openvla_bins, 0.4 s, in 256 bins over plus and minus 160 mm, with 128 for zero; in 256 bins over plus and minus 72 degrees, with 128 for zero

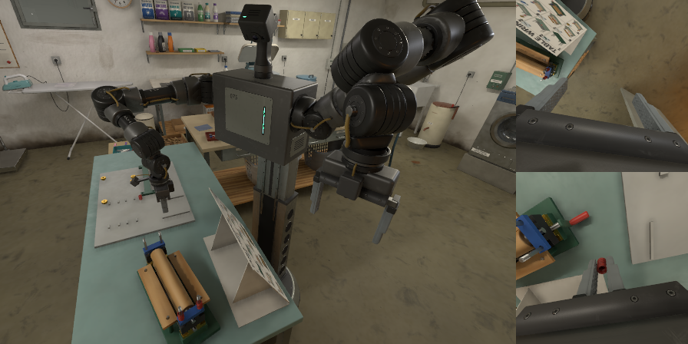R -368 141 995, -5 85 52, -43 -49 76, 16. L 161 89 468, -5 85 52, 79 35 -51, 110. Base. Camera 1668, 5 -85 -52

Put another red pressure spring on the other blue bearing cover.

142 144 62 128 114 119 16 128 128 128 128 128 128 255 128 128 128
